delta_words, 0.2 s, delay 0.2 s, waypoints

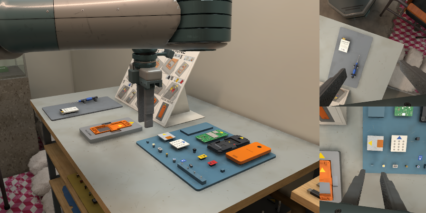R -42 317 783, 0 100 1, 45 1 -90, 37. L -453 144 1175, 0 100 0, -87 0 50, 128. Base. Camera 402, 0 33 94, 100 0 0

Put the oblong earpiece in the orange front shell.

R right 79 down 1 near 76 tipnear 1 cw 1 close 14 L away 1 tipaway 0 B500500500
